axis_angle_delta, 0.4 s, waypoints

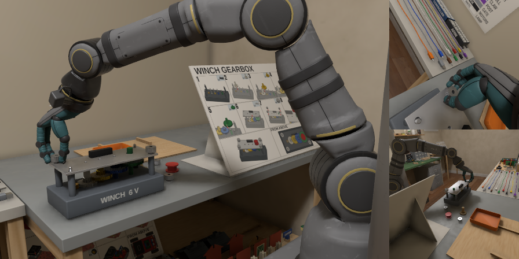R 514 270 98, -2 0 -100, 95 32 -2, 16, tips 11 25 104, 22 53 105, 5 54 105. Base. Camera -160 508 290, 73 -65 -20, -67 -75 -1

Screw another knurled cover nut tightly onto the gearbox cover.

position: 0.2 -0.2 0.2; rotation: -0.01 -0.02 -1.00 57.2; gripper: 0.0; thumb: 0.4 1.3 -0.4; index: -0.3 -0.8 -0.2; middle: 0.0 -0.9 -0.4
base: 0.0 0.0 0.0
